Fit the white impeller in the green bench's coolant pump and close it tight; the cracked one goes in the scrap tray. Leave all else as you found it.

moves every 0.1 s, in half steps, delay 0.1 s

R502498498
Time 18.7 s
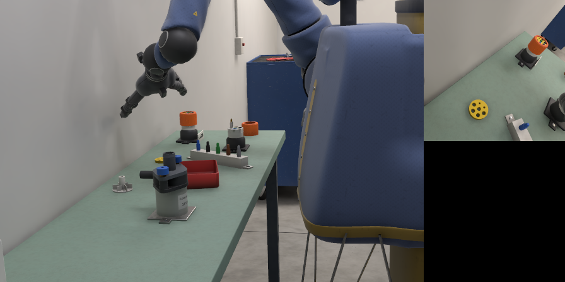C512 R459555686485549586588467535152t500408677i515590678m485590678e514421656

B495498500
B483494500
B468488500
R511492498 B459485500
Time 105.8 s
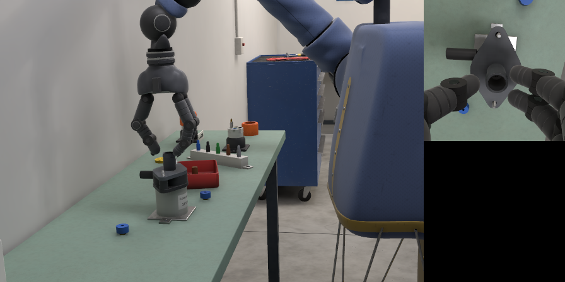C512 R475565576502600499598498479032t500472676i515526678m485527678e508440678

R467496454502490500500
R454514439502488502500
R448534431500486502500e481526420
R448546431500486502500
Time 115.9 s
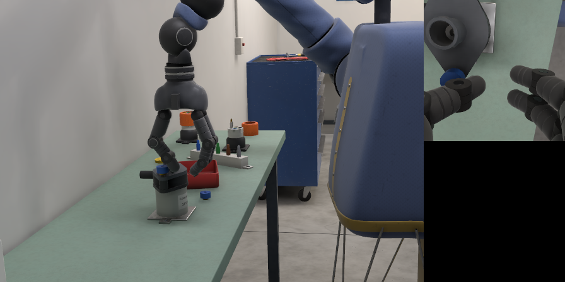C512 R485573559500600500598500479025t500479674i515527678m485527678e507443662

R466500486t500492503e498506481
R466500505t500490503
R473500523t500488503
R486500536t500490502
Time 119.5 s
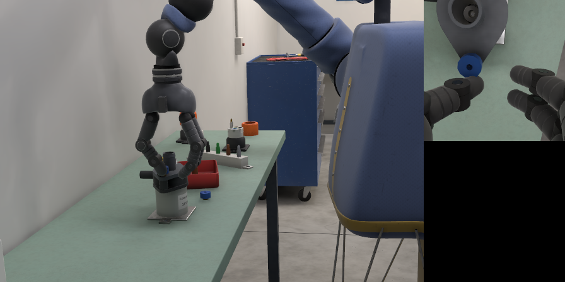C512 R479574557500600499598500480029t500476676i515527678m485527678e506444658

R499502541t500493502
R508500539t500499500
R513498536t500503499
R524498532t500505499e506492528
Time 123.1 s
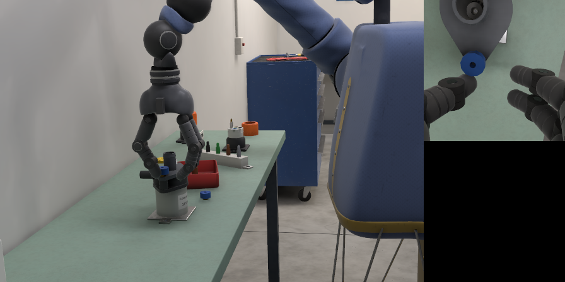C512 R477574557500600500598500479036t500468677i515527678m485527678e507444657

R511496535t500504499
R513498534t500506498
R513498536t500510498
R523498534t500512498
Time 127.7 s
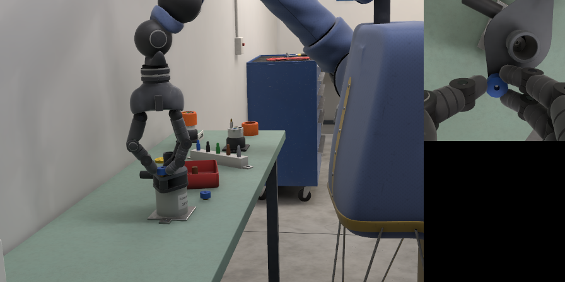C512 R473574563500600500600500498012t500482676i515515677m485518678e507443663

R502498500500566500500t500527486i500480491m500476490
R502498498500526500500
hold
R500496498
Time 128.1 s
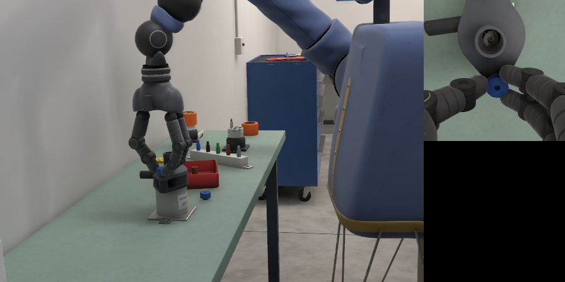C512 R473574564500600499592500460012t500482675i515515677m485518678e504446665

R500496498500504500500
R502496498500538500500
R502496500500576500500e475526511
R502496500500566500500
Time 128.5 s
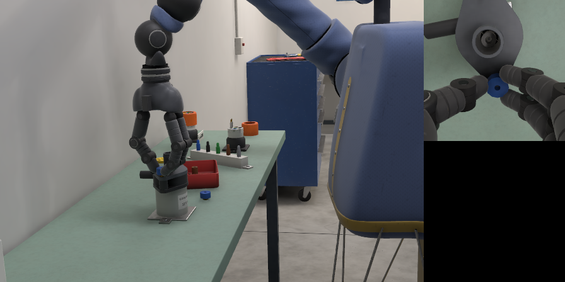C512 R473574564500600499583499444012t500482675i515515677m485518678e501448666

R502496498502530500500
R500496498
hold
Rt500522490i500483493m500478491
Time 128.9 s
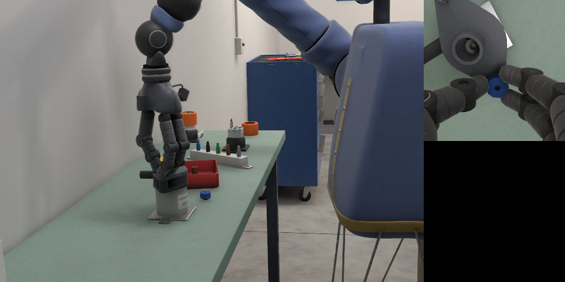C512 R473574564500600500569500428011t500483675i515515677m485518678e500449666

Rt500510496i500493497m500491497
Rt500499500i500501500m500501500
Rt500498500i500502500m500502500
Rt500497500i500502500m500502500
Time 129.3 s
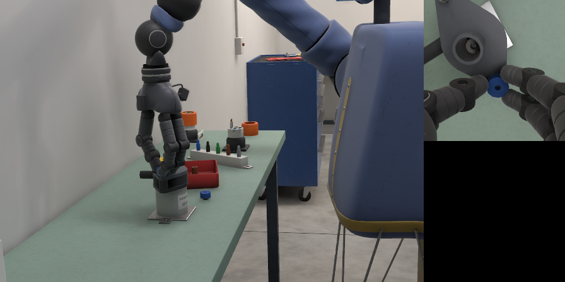C512 R473574564500600500569500428015t500481676i515517678m485521678e500449666

Rt500496500i500503500m500503500
Rt500493501i500509500m500506500
Ri500510500m500507500
Rt500496501i500509500m500504500
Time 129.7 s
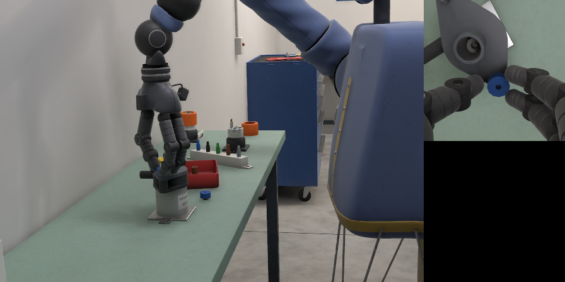C512 R473574564500600500569500428029t500474676i515525678m485527679e500449666

Rt500498500i500503500m500501499
Rt500498500
Ri500499500m500499500
R502498498500498500500i500499500
R502498498500466500500
R500498498500426502500e521478488
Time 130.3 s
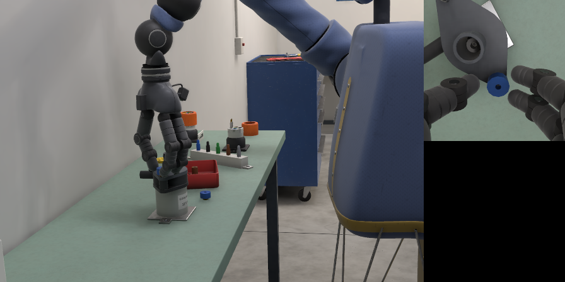C512 R473574564500600500571500430033t500472676i515528678m485527678e501448666

R501498496500402502500
R503498495500396500500e533468479
R501500494500396500500
R501498496500396502500
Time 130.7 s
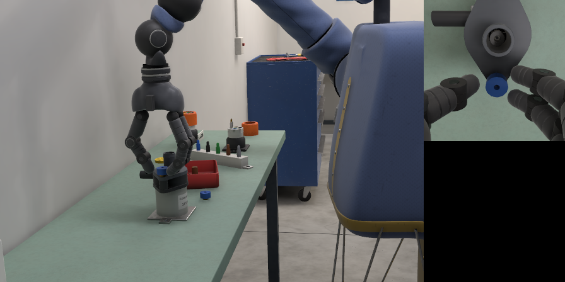C512 R473574563500600500599500483033t500472676i515527678m485527678e506443663

R502498498500420502500e529478482
R502498498500460500500
hold
R500498500
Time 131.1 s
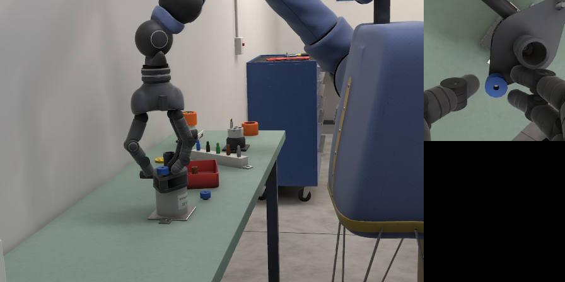C512 R473574563500600500592500538033t500472676i515527678m485527678e512438659

hold
Rt500505500i500496500m500495500
hold
Rt500505500i500496500m500494500
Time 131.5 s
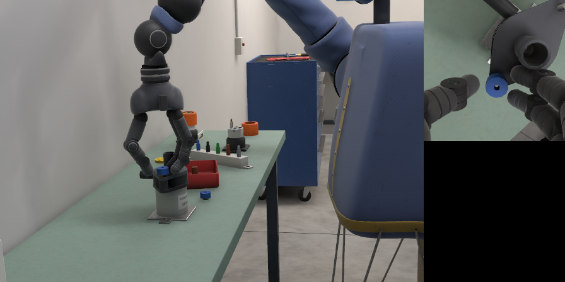C512 R473574563500600500593500538031t500473676i515527678m485526678e512438659

Rt500505500i500496500m500494500
Rt500505500i500496500m500494500
Rt500505500i500496500m500494500
Rt500499500i500496500m500500499
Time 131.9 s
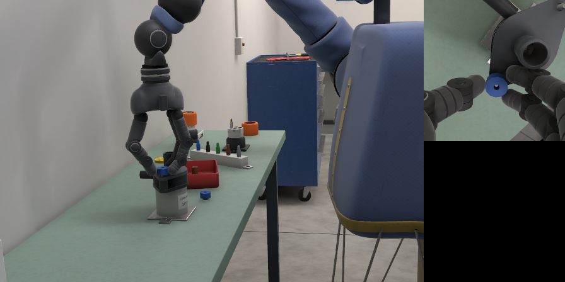C512 R473574563500600500593500538019t500479677i515521678m485520679e512438659

Ri500496500m500500499
Ri500496500
Ri500495500
Rt500511496i500493497m500491497
Rt500522491i500486494m500483494
Rt500526488i500481491m500480491
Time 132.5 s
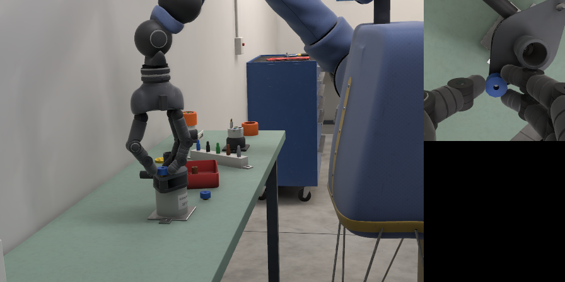C512 R473574563500600500593500537013t500481676i515516677m485518678e512438659

Rt500520491i500486494m500484494
R502496498500524502500i500485494
R502496500500566500500t500523490i500483493m500482493
R502496500500596500500t500521491i500484494m500482493e462532522
R502496500500604500500t500524489i500484493m500479491
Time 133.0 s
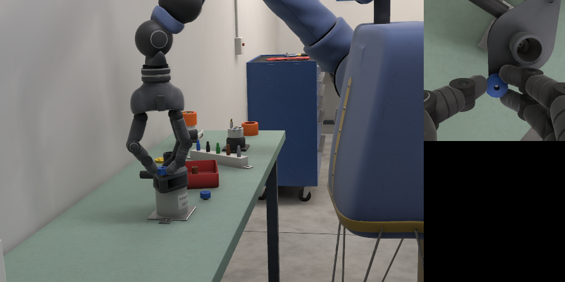C512 R473574563500600500599500517012t500481676i515514677m485518678e509441661

R502496498500586500500t500527486i500481491m500474488e470526516
R500496498500548500500
hold
Ri500482492
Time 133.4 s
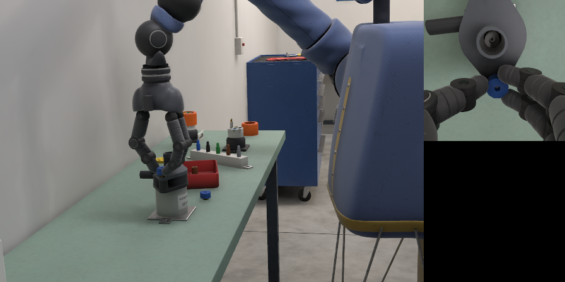C512 R473574564500600500592500461011t500482675i515513677m485519678e504445665

hold
Rt500515494i500490496m500485495
Rt500501500i500499500m500498500
Rt500499500i500501500m500501500
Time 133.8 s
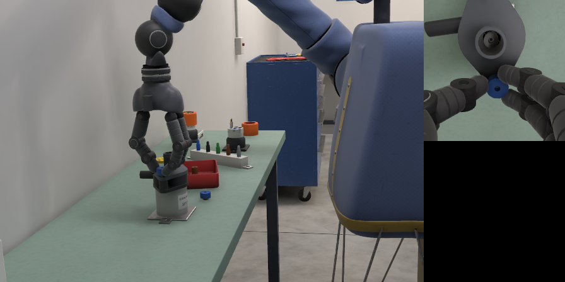C512 R473574564500600500592500461012t500482675i515513677m485520678e504445665

Rt500498500i500502500m500502500
R501498496t500497499i500503499m500503499
Rt500493500i500510500m500506500
Rt500493500i500512500m500506499
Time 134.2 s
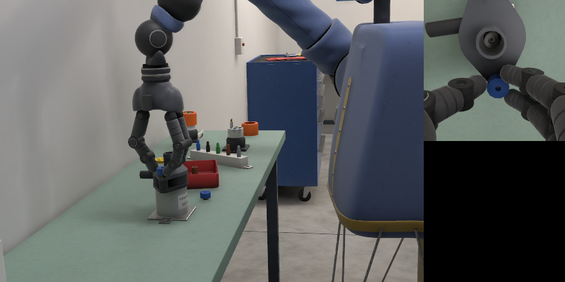C512 R473574564500600500592500460018t500480676i515516677m485523679e504445665

Rt500495501i500512501m500503500
Rt500497501i500505501
Ri500500501m500499500
Ri500498500
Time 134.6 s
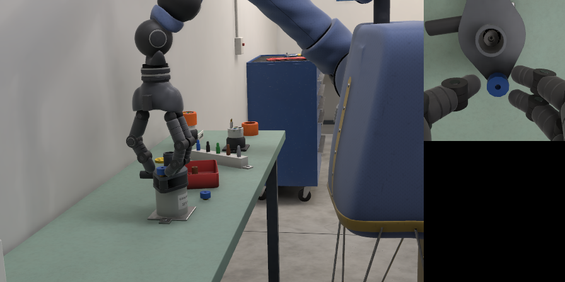C512 R473574564500600500592500460033t500472677i515528678m485527678e504445664

hold
R502494498
R502484498
R502470500
R504456501
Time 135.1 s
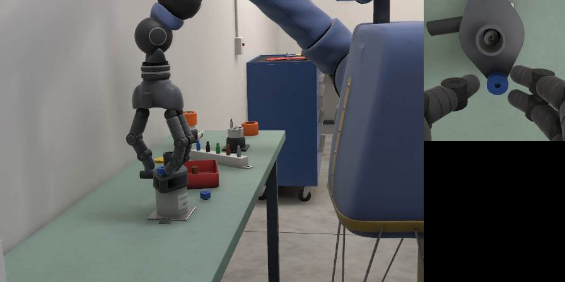C512 R473572564500600500592500460033t500472677i515527678m485527678e504445665

R510452510500496500500
R517458524500492500500
R527470545500486500500e525474544
R537482563500480500500e526474559
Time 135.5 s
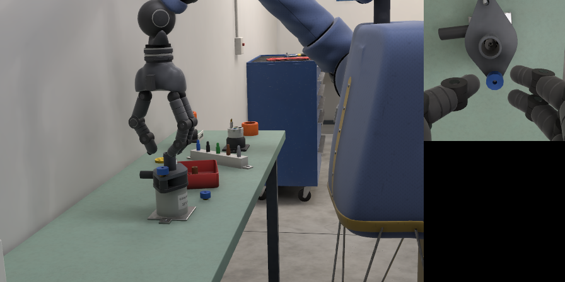C512 R476562569500600499594500465033t500472677i515527678m485527678e510439672

R545494575500476500500e521480570
R548506578500474500500e517486573
R546520578502476500500e512494568
R544534571502476498500e505502561
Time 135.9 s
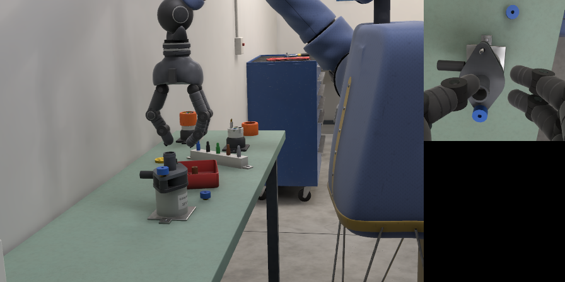C512 R484563584499600499598501481033t500472677i515527678m485527678e513435684

R539546564502478498500e495510550
R535558555500482498500e485518540
R529568545500486500500
R521572533500488500500
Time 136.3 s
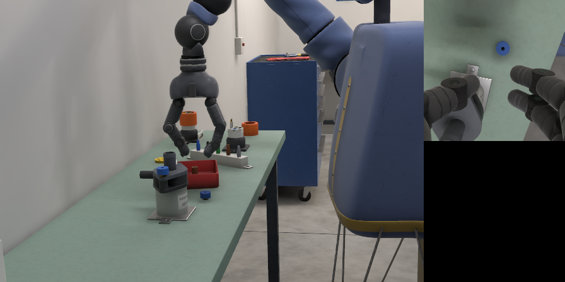C512 R492574597500600499600500495033t500472677i515527678m485527678e513436695

R516564522502492500500
R510546510
R505524503e489512495
R504508499500500500500e496504499
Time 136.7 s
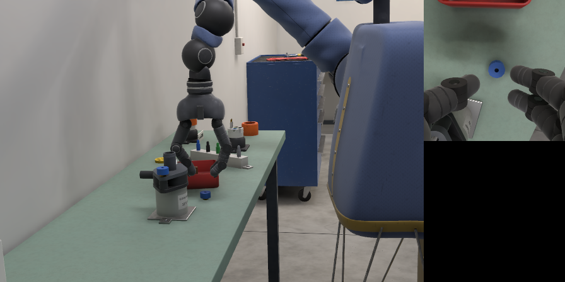C512 R494587602500600500600500500033t500472677i515527678m485527678e507442696

R502500498
hold
hold
hold
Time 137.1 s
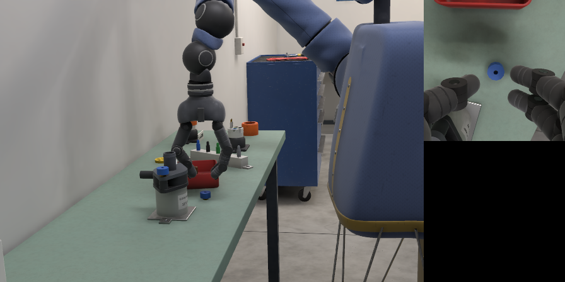C512 R494587602500600500600500500033t500472677i515527678m485527678e507442696

hold
R501498494
hold
hold
hold
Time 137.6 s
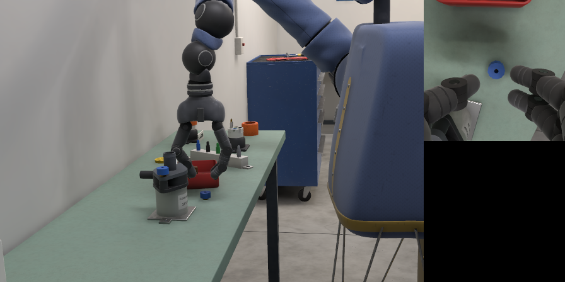C512 R494587601500600500600500500033t500472677i515527678m485527678e507442696

R502514498
R502530498
R502546498
R500552500e470528485
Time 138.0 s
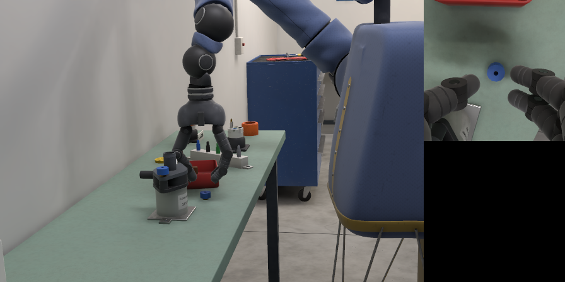C512 R494590601500600500600500500033t500472677i515527678m485527678e505444695

R500542500
R502524498500500500500
hold
hold
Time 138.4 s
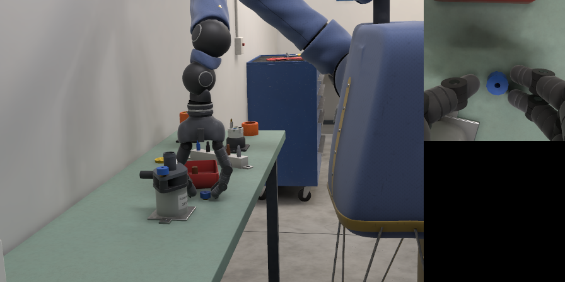C512 R494599602500600500600500500033t500472677i515527678m485527678e500449692

R500498498
hold
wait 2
Rt500509500i500491500m500491500
Rt500512500i500488500m500488500
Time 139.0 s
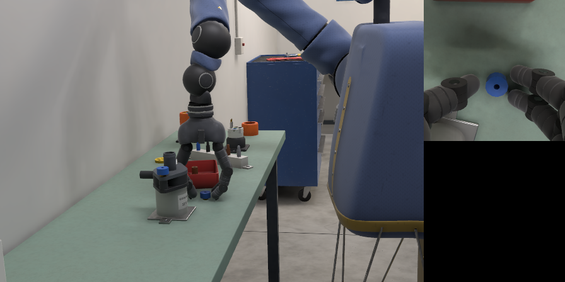C512 R494599602500600500600500500032t500472677i515527678m485527678e500449692

Rt500502499i500498499m500498499
Rt500505498i500496498m500496498
Rt500508497i500495498m500494498
Rt500510497i500492498m500492498
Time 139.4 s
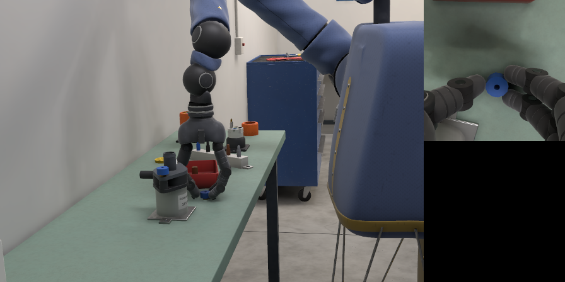C512 R494599602500600500600500500017t500480676i515519677m485520677e500449692

R502492498
R500482498500498500500
R499462496500496500500
R496438491500494500500e532470511
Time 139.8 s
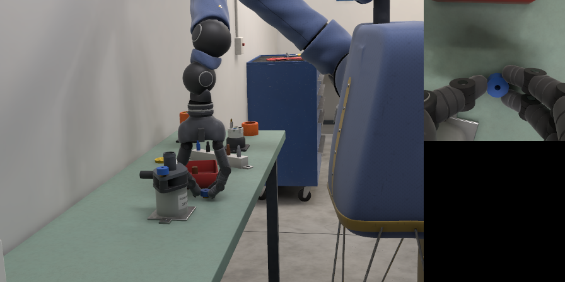C512 R494598602500600500600500500015t500481676i515518677m485519678e501448693

R490420488502490500500e543460509
R485410484502484500500e545458508
R478412479500480500500e540462503
R473418474500476500500e536466494
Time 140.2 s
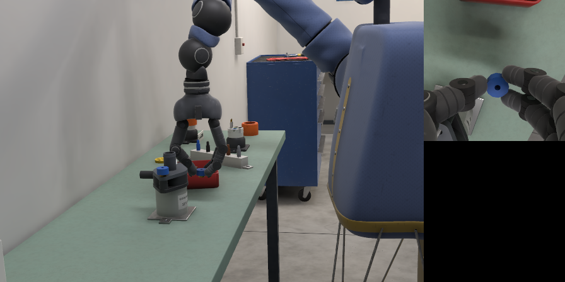C512 R491580599500600500600500510014t500481676i515518677m485519678e511438695

R470430471500470500500e530472484
R466438468502468500500e526476475
R464444470502468500500e522478472
R468450470500470500500e521480472
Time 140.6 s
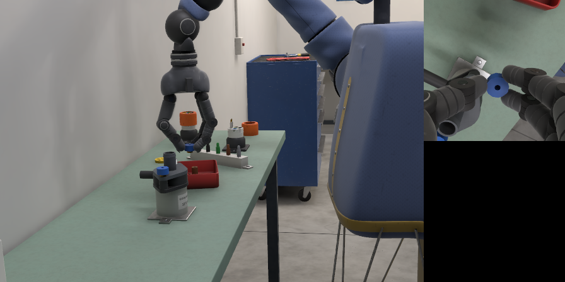C512 R485567594500600500596500528014t500481676i515518677m485519678e516434692

R475460476500474500500e515484477
R483472482500482502500
R490484490500490502500
hold
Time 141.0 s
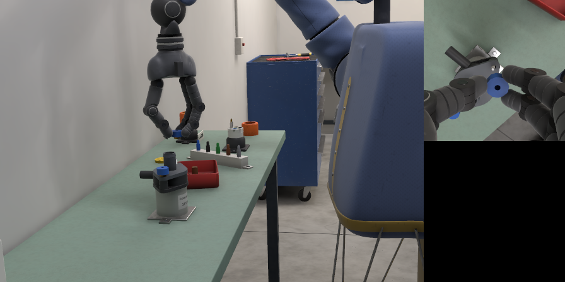C512 R479559589500600500589500546014t500481676i515518677m485519678e521430687

hold
hold
R503498497
R503500497
R503512497
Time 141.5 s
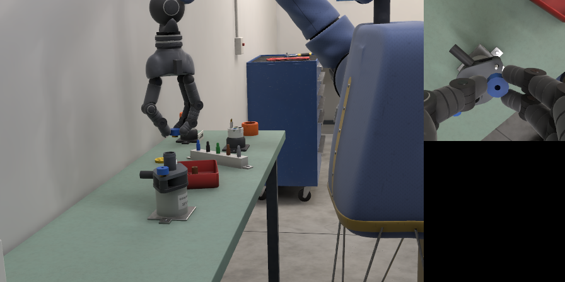C512 R479558589500600500588500547014t500481676i515518677m485519678e521430687

R500528498
R500544498
R501550496
R503542497
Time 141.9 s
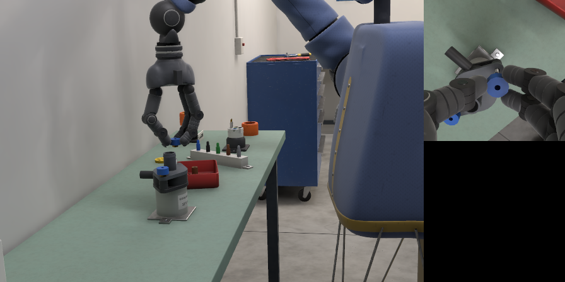C512 R478567589500600500588500547014t500481676i515518677m485519678e516433685

R504528499
R502518498
R502514498e493506492
R500512498
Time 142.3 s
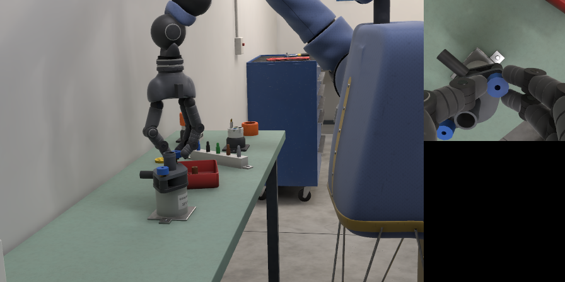C512 R479572589500600500588500547014t500481676i515518677m485519678e513435684

R500508498500506500500
R502504498500538500500
R502502500500574500500
R502502500500594500500e472528516
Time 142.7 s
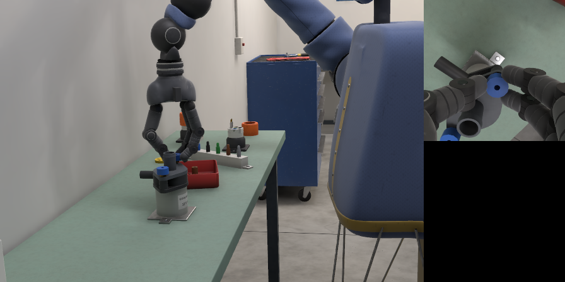C512 R478573589500600500595500530014t500481676i515517677m485518677e512437685

R502500500500590500500
R502500498500558500500
hold
hold
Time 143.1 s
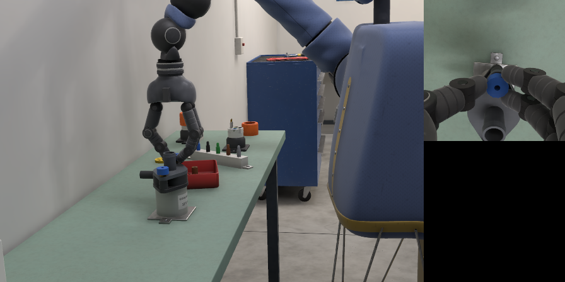C512 R478573589500600500598500479014t500481676i515517677m485519677e507441688

hold
Rt500504499i500498500m500496499
Rt500501500i500499500m500500501
Rt500499500i500501500m500502500
Rt500497500i500503500m500503500
Rt500496500i500504500m500504500
Rt500493500i500507500m500506500
R502498498500502500500i500508500
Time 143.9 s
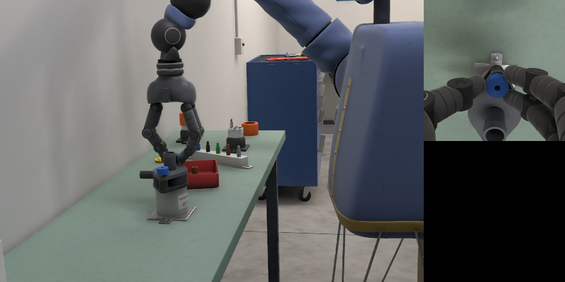C512 R478573589500600500598500479022t500477676i515521677m485523678e507442688

R502498498t500496500i500505500
hold
hold
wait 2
R507498495
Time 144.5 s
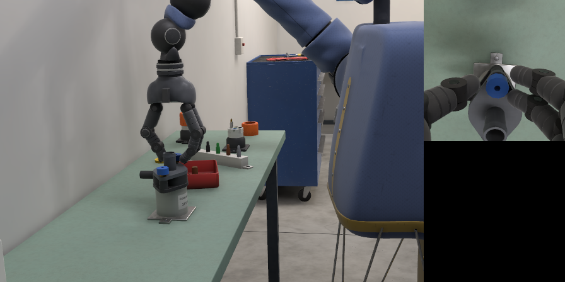C512 R478573589500600500598500479032t500472676i515527677m485527678e507442688

R518496494
R525496499
R528498512e508494512
R531500519i500500501
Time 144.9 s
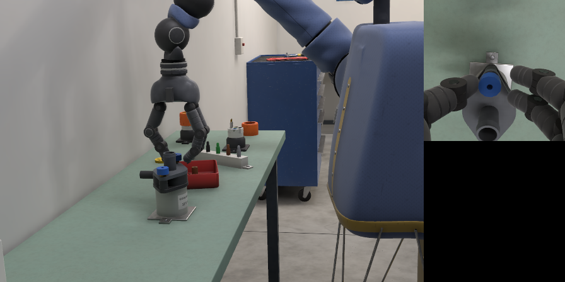C512 R481573589500600500598500479034t500470677i515527677m485527678e507441689

R537498518
R538498506t500506499
R536498487t500507499
R529498471t500507499
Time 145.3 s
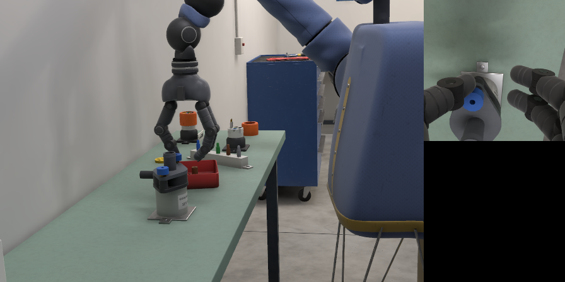C512 R487573593499600500598501478037t500467677i515527678m485527678e509440692

R517498461t500507499
R502500455t500503499
R489500459e494504464
R478500469t500495501
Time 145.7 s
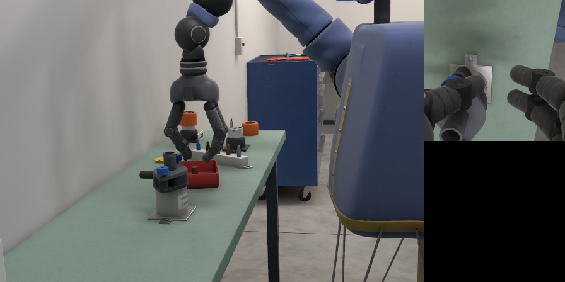C512 R491573587499600500598501478026t500478675i515527678m485527678e508440687

R470500479t500493502
R466500497t500492502
R468500514t500491502
R479500528t500490502
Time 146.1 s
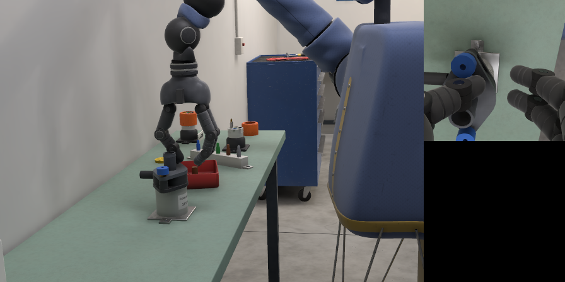C512 R485573582500600500598500479027t500477675i515527678m485527678e507441683

R494500538t500490502
R506500540t500496501
R513498536e507496526
R519498527t500505500e510494521
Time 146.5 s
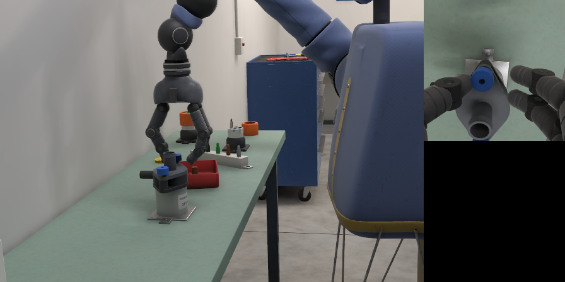C512 R483573589500600500598500479041t500464678i515527678m485527678e508441689

R529498519t500507499
R534500505t500507499
R534500487t500508499
R527498471t500508499
